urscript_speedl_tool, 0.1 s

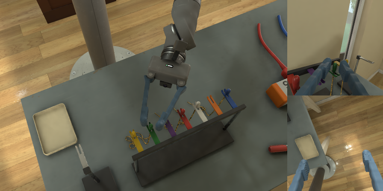R -431 445 185, 0 100 0, -96 0 -28, 124. L 17 542 211, -31 4 -95, -95 0 31, 19. Camera 732, 0 89 46, 100 0 0

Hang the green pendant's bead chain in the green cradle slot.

speedl(in_tool([0.000, 0.000, 0.000, 0.00, 0.00, 0.00]), a=5) # right
rq_move(0) # right
speedl(in_tool([0.028, 0.063, -0.138, 0.00, 0.00, 0.00]), a=5) # left
rq_move(216) # left
